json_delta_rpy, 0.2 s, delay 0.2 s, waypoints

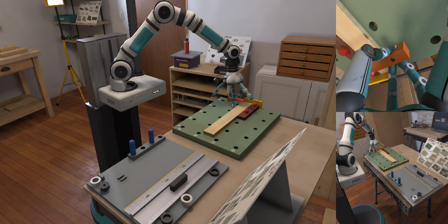R 479 435 940, 16 -2 -99, -8 100 -3, 21, tips 0 -20 147, 111 -36 130, 9 15 147, -9 15 146, -118 -38 124. Base. Camera 1155 -700 1523, -65 60 -46, 70 72 -5

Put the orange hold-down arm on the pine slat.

{"arm": {"position": {"x": -0.3, "y": -1.6, "z": -14.7}, "rotation": {"roll": 0.7, "pitch": 0.1, "yaw": 0.1}, "grip": 0.04, "thumb": {"thumb_x": 0.0, "thumb_y": 13.1, "thumb_z": -6.5}, "index": {"index_x": 0.6, "index_y": -0.2, "index_z": -0.6}, "middle": {"middle_x": -2.3, "middle_y": -8.4, "middle_z": -4.0}, "ring": {"ring_x": 2.4, "ring_y": -8.5, "ring_z": -4.1}, "little": {"little_x": 0.1, "little_y": 0.2, "little_z": -0.8}}}
